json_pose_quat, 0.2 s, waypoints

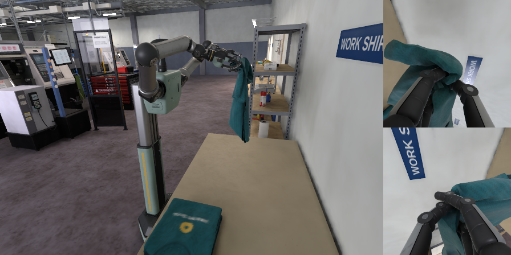R 579 -129 726, 91 24 -34, -32 -9 -94, 0, tips 0 8 140, 23 -14 139, 0 20 152, -23 -12 140. L 573 230 724, 91 -24 -34, 33 -8 94, 0, tips 0 -6 141, 23 13 139, 0 -17 152, -23 12 140. Base. Camera 686 -1312 822, -29 88 -36, 95 30 -3
{"right": {"position": [0.579, -0.129, 0.726], "rotation": [0.456, -0.649, 0.498, -0.352], "gripper": 0.000, "thumb": [0.000, 0.008, 0.140], "index": [0.023, -0.014, 0.139], "middle": [0.000, 0.020, 0.152], "ring": [-0.023, -0.012, 0.140]}, "left": {"position": [0.573, 0.230, 0.724], "rotation": [0.454, 0.648, 0.502, 0.350], "gripper": 0.000, "thumb": [0.000, -0.006, 0.141], "index": [0.023, 0.013, 0.139], "middle": [0.000, -0.017, 0.152], "ring": [-0.023, 0.012, 0.140]}, "base": [0.000, 0.000, 0.000]}

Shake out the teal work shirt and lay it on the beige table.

{"right": {"position": [0.578, -0.129, 0.726], "rotation": [0.457, -0.648, 0.498, -0.351], "thumb": [0.000, 0.025, 0.126], "index": [0.023, -0.013, 0.139], "middle": [0.000, -0.017, 0.136], "ring": [-0.023, -0.014, 0.139]}, "left": {"thumb": [0.000, -0.025, 0.126], "index": [0.023, 0.015, 0.138], "middle": [0.000, 0.018, 0.136], "ring": [-0.023, 0.014, 0.138]}}
